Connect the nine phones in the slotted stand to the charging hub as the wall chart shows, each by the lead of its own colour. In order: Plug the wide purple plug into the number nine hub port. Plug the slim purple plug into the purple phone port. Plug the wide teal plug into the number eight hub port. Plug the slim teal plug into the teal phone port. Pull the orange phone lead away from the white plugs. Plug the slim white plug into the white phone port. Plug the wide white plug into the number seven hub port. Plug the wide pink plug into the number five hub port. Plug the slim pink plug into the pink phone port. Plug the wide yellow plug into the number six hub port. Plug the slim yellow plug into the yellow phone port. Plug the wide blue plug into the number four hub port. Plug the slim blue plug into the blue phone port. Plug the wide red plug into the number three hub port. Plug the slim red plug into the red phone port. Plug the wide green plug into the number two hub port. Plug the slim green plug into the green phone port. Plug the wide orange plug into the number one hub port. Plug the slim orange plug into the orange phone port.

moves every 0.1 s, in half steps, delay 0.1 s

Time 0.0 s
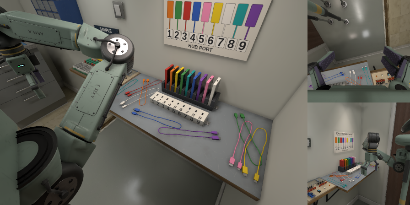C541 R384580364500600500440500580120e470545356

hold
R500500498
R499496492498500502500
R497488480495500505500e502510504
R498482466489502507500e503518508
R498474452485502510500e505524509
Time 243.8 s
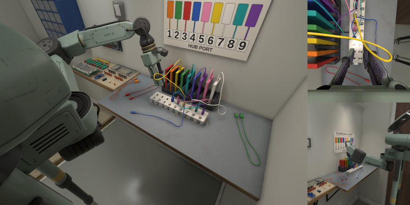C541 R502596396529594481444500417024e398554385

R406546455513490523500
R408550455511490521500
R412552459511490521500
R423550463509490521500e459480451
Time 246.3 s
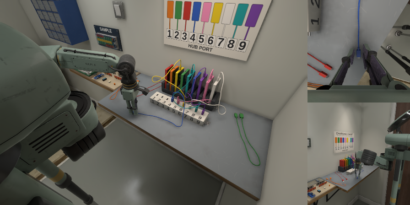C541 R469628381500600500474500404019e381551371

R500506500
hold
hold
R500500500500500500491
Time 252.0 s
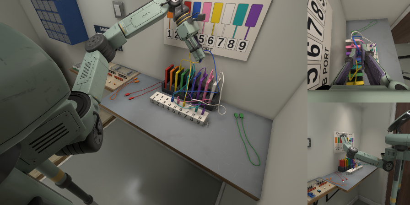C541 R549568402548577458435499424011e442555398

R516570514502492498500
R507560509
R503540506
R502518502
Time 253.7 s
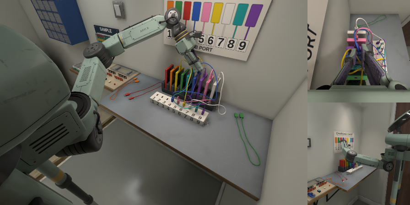C541 R549584405552577462440500420011e436564400

R504508518
R503502512
hold
hold
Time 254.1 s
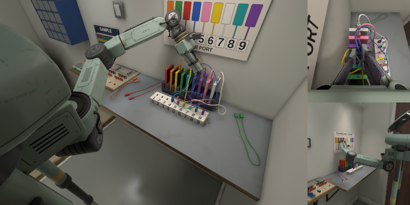C541 R550585407551577462440500420011e437565400

hold
R500502500
R500506500
R500510500
R500512502
R500514502
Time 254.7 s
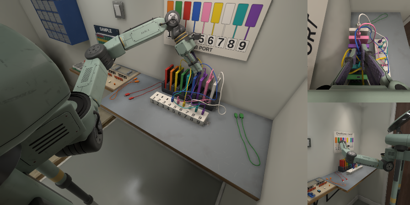C541 R550586407552576462440501420011e437566401

R500516500
R500518500
R500522500
R502522500
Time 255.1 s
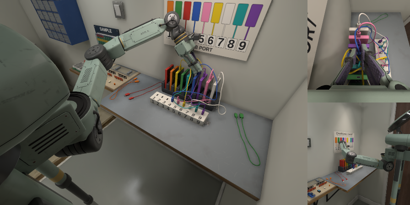C541 R550587407553576462440501420011e437566401

R502518500
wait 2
R500510500
R500504500501500504510
R502504500500500502509
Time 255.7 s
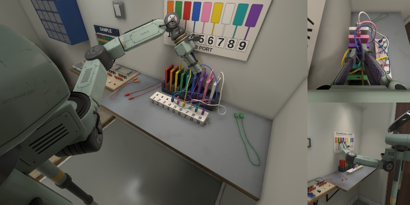C541 R550587407552576462440501420011e437567401

hold
R500500500
R496496502
R485484512
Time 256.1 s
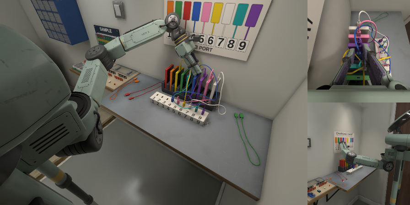C541 R550588407552577462440500420021e437567401

R470470520500500502500e487478496
R462458521505500507500
R458448519510498513500
R457446513515498520500
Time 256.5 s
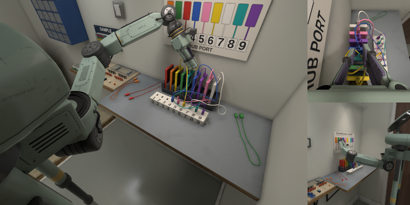C541 R543581411549579464440500420021e435562400

R451448510517494526500
R431462509515486524500
R406478510512478519500e435478482
R387496514510472517500e411492479
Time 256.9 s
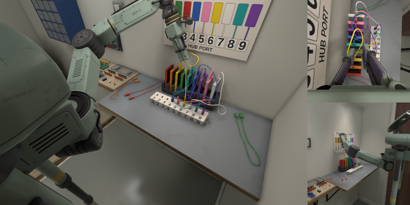C541 R530571414537590477447500415021e432550396

R383510515506468517500e403488470
R385524513506468517500e405486464
R385536513506468517500e408492459
R389552512504466518500e414498458
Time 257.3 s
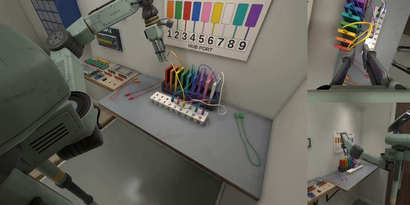C541 R506574416530595490468501405021e412548390

R395566511502466518529e422504459
R404574508500470518500e433508462
R408578510500470518500e443510465
R410582509500470518500e447508464
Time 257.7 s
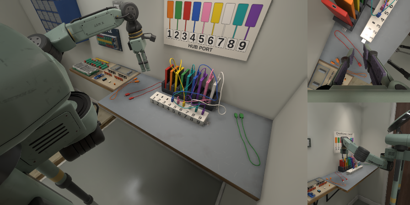C541 R483589419519598498491500400029e394549381

R410582507500470516500
R416580507498470516500
R424574506498472514500
R440566506498478512500
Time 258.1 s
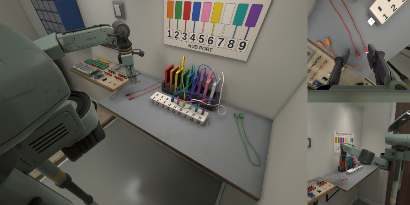C541 R465606420508600501514500401050e384551374

R456556504497482510500e489504491
R474544501499486508500
R490528499499492506500
R496514501
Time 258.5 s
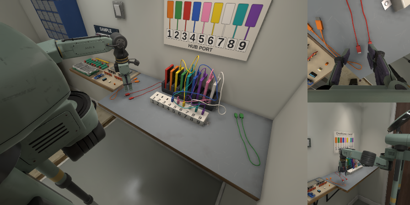C541 R457617421501600500526500404050e380553371

hold
R500500500
hold
hold
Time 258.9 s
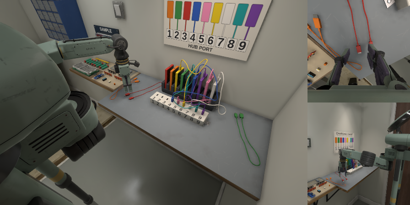C541 R456618421500600500527500404050e381554372

hold
hold
hold
hold
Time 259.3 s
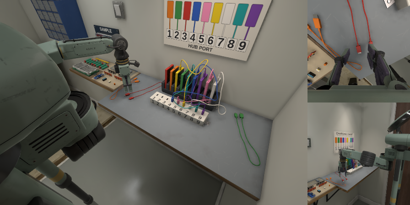C541 R456618421500600500527500404050e381554372

R500500500500498500500
hold
hold
hold
R502516500500500500478
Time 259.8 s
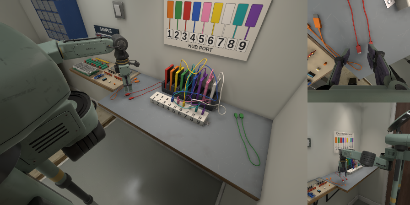C541 R456618421500600500528500404050e381553372

R502532502
R502542502
R500540502
R500532500
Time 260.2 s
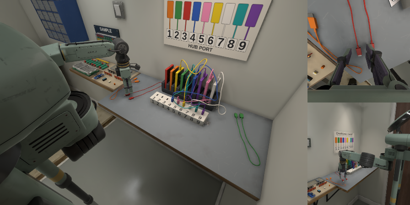C541 R457624421500600500527500404036e381556373

R500524500
R500514500
hold
hold
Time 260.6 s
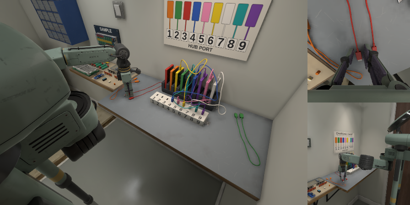C541 R457629421500600500528500404028e380559374

R500500500500500500486
hold
hold
hold
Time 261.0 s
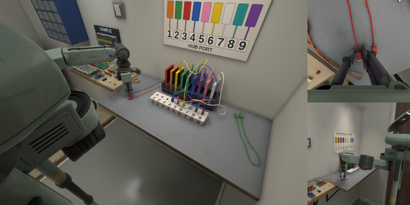C541 R457630421500600500528500404017e380559374

hold
hold
R500484500502508498497
R500468500501518496500e497488490
R502458498501536494500e490494487
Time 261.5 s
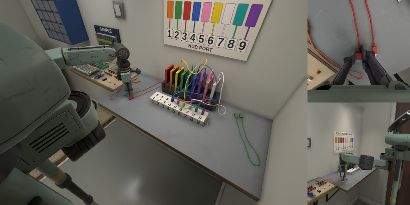C541 R457628421501600500525500403016e380559374

R505460495501554490500e487510490
R514466484498570484500e483524492
R524476469496578482500
R533484460496582484500
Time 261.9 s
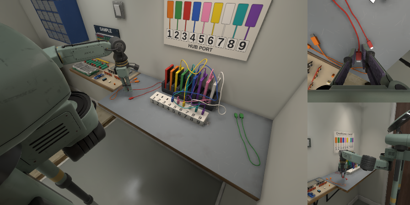C541 R458620420508600499488500401015e377560371

R539488455494584485500
R538488453490582485500e517532526
R536488453486582488500
R536488453485582490500
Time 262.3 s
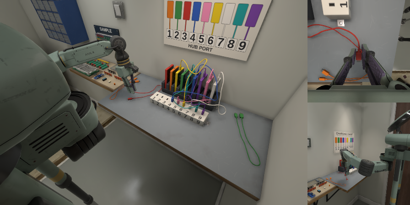C541 R466617410516598486433500426015e378569375

R537490455483582492500
R539492457483582494500e558490545
R541494459483584496500e568456542
R541494461482582500500e580440540
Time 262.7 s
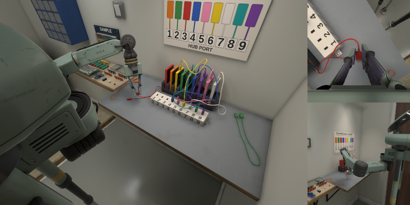C541 R474615401507594467403500478016e388572384

R542494464482580502500e590450541
R540496469484574504500e591454535
R535502477488562503500e582464526
R530514486490548503500e571486523
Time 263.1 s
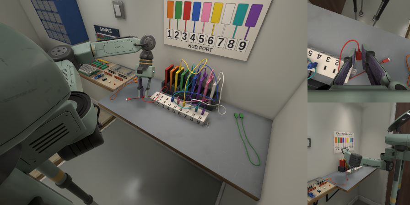C541 R483613392481589458409500541016e411559393

R526526497494532503500e555496517
R519532506498518502500e539490509
R511528511500506500500e525494505
R510512515
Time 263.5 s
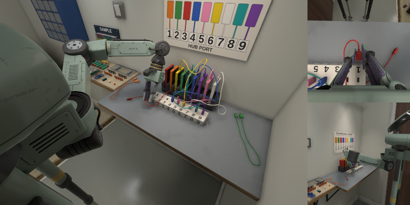C541 R488618392470586460420500559016e419558396

R512494517
R512484515
R512482517
R512484517
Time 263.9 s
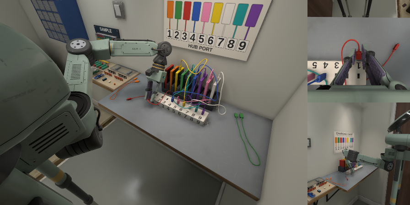C541 R490618395470586459420500559016e422558396

R512488517
hold
R502498504500500500490
hold
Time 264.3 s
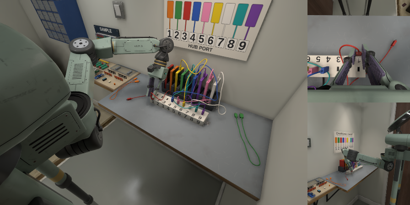C541 R492616398470587460420500559016e424558397

hold
hold
hold
hold
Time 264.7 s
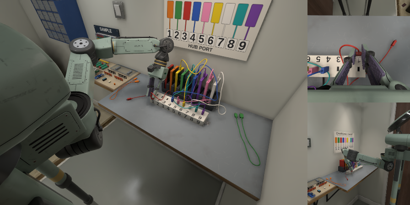C541 R492616398470586459420500560015e424558397

R500482500502496500500
R500466498500490500500
R500458498498472500500e484474488
R502460498494452503500e478476487
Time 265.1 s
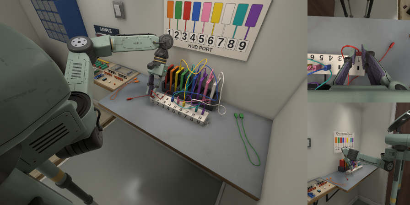C541 R493611397473586458416500555015e424556396

R506458499492436503500e468478484
R516460498492426501500e458498487
R528468496490422499500e455516492
R542478497490420499500e455536498
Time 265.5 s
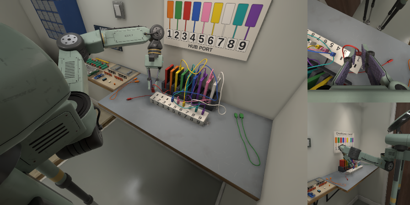C541 R495602397495584446400500509015e417552393

R552484495490420497500e456548500
R554488495492420497500e453540494
R552490497491426495500e452536490
R548492498493430495500e456520485
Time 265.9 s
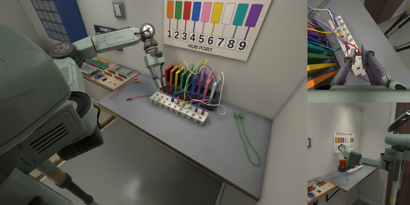C541 R506599396528580447412500452015e407560392

R540506497495442495500e459506481
R530524498497454494500e467500482
R520544499498472496500e474510489
R510556501500486498500
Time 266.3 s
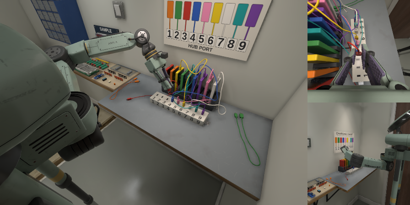C541 R514602396550577460437500422015e399562389

R504548499
R500536498500498500500
hold
R500506500
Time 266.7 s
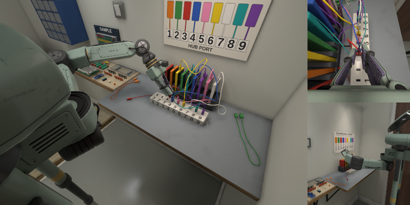C541 R514611395552576461440500420015e398566389

hold
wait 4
R496500502
R495502505
R493502507
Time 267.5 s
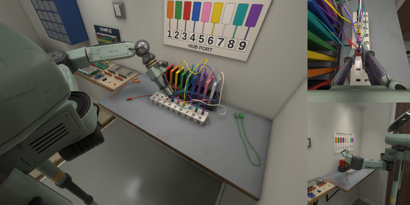C541 R514611396552577462440500420015e397566389

R491504507
R491504507
R491506507
R493506505
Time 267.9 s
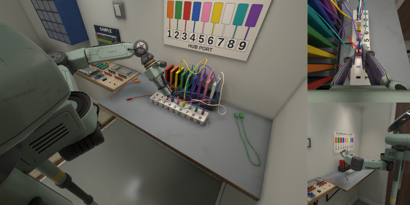C541 R512612397552576461440500420015e396567389

R494508503
R498508502
R498508502
R500510500
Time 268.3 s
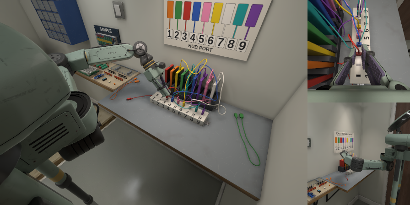C541 R511614398552576462440500420015e396568388

R500510500
R500512500
R500514500
R500516500e500500500
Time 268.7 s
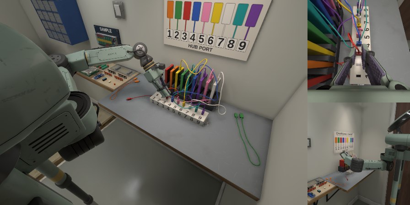C541 R511615398552576461440500420015e395569388

R500518500e500500500
R500522500e500500500
R500522500e502502502
hold
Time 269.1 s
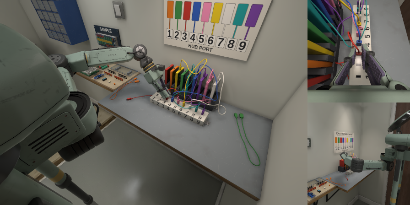C541 R511617398553576461441500420015e395569388

R500502500500500502500
hold
hold
R500502500
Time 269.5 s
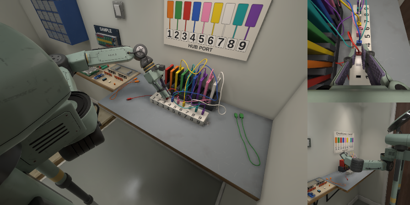C541 R511617398552576461441500420015e395569388

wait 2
R500504500
R500508500
R500510500
R500512500
R500514500
hold
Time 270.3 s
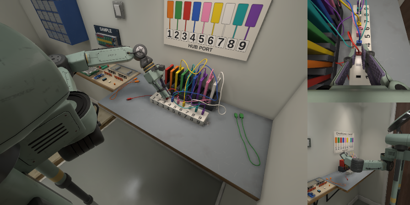C541 R511617398553576461441500420015e395570388

hold
R500508500
R500502500502500504510
R500502500502502502509
hold
